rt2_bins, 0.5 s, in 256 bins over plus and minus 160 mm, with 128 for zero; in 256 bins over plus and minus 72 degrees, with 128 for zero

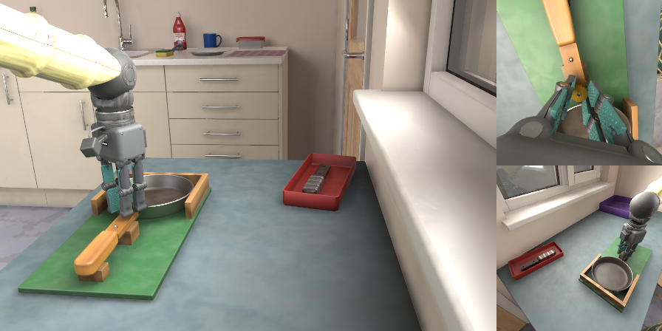R 597 -206 75, 0 0 -100, -69 73 0, 23. Camera 717 -999 409, 13 93 -33, 99 -14 -3

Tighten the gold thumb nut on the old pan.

0 128 128 127 128 128 27 213
